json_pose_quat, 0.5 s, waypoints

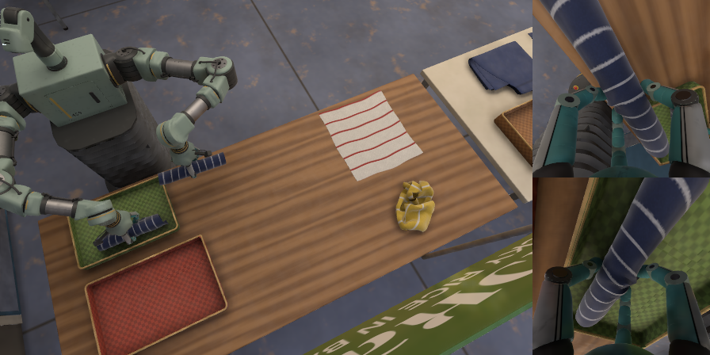R 549 -28 34, 0 -1 -100, -100 0 0, 46, tips 0 -38 148, 20 19 144, -19 19 145. L 445 275 136, 3 0 -100, 100 0 3, 45, tips 0 39 148, 19 -18 145, -19 -18 144. Base. Camera 992 339 1203, -34 16 -93, 41 91 1
{"right": {"position": [0.549, -0.028, 0.034], "rotation": [0.001, 0.706, -0.708, 0.003], "gripper": 0.046, "thumb": [0.000, -0.038, 0.148], "index": [0.020, 0.019, 0.144], "middle": [-0.019, 0.019, 0.145]}, "left": {"position": [0.445, 0.275, 0.136], "rotation": [0.012, 0.707, 0.707, 0.012], "gripper": 0.045, "thumb": [0.000, 0.039, 0.148], "index": [0.019, -0.018, 0.145], "middle": [-0.019, -0.018, 0.144]}, "base": [0.000, 0.000, 0.000]}

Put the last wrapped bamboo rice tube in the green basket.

{"right": {"position": [0.549, -0.028, 0.032], "rotation": [-0.002, 0.710, -0.704, 0.001], "gripper": 0.077, "thumb": [0.000, -0.049, 0.147], "index": [0.043, 0.025, 0.147], "middle": [-0.043, 0.024, 0.147]}, "left": {"position": [0.445, 0.275, 0.137], "rotation": [0.012, 0.707, 0.707, 0.013], "gripper": 0.031, "thumb": [0.000, 0.019, 0.142], "index": [0.011, -0.007, 0.140], "middle": [-0.011, -0.006, 0.140]}}
